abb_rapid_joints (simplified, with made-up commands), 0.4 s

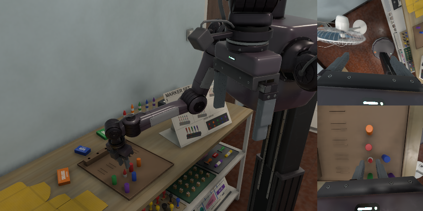R joints 15 6 -6 69 12 -94 137, 488 -274 875, -18 -13 -98, -57 82 0, 29. L joints -2 144 19 105 -84 55 119, 397 347 1415, 0 0 -100, 0 -100 0, 110. Torso joints 923. Base. Camera 670 701 1647, -30 -84 -44, -94 34 -1
T_ROB_R: MoveAbsJ [15.1,5.9,-6.2,68.7,12.1,-94.0,136.9], v10, fine, tool0;
T_ROB_R: g_MoveTo 28.7;
T_ROB_L: MoveAbsJ [-1.7,144.0,18.6,105.2,-83.9,55.3,118.8], v10, fine, tool0;
T_ROB_L: g_MoveTo 110.0;
Set_torso [922.6];
Set_base [0.0,0.0,0.0];

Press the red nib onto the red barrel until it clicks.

T_ROB_R: MoveAbsJ [15.2,5.5,-6.2,68.1,12.1,-93.2,136.9], v10, fine, tool0;
T_ROB_L: MoveAbsJ [-1.8,144.0,18.6,105.1,-83.9,55.3,118.8], v10, fine, tool0;
